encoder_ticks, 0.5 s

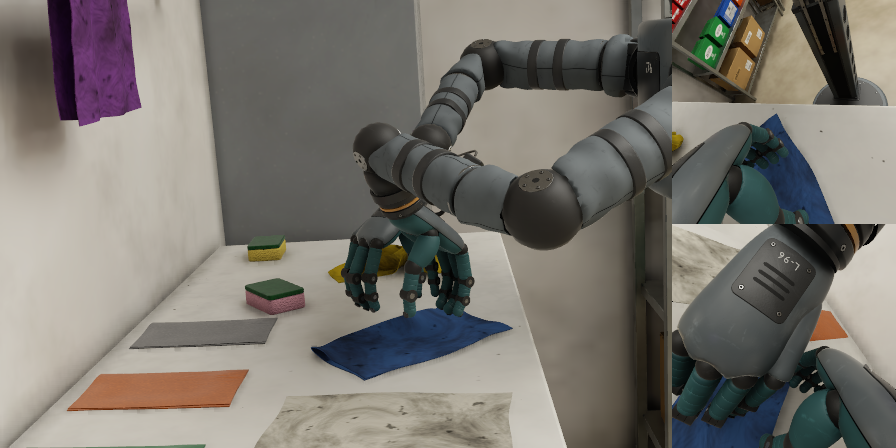R joints 97 28 -116 102 65 -34 47, 462 12 61, -4 6 -100, 73 69 1, 64, tips 15 7 124, 21 86 125, 4 86 125, -13 86 122, -28 88 109. L joints 62 28 -59 88 89 -101 -81, 407 85 65, 16 14 -98, 71 67 21, 64, tips 15 -7 124, 21 -86 125, 4 -86 125, -13 -86 122, -28 -89 109. Torso joints 774. Camera 380 1201 401, 13 -97 -19, -99 -11 -8
3151,2371,728,3205,2791,1664,2585,64,15,7,124,21,86,125,4,86,125,-13,86,122,-28,88,109,2750,2367,1372,3050,3060,901,1123,64,15,-7,124,21,-86,125,4,-86,125,-13,-86,122,-28,-89,109,774

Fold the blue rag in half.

3071,2368,724,3167,2705,1692,2608,64,15,7,124,21,87,125,4,86,125,-13,87,122,-28,88,109,2749,2367,1373,3049,3060,901,1124,64,15,-7,124,21,-86,125,4,-86,125,-13,-86,122,-28,-88,109,774
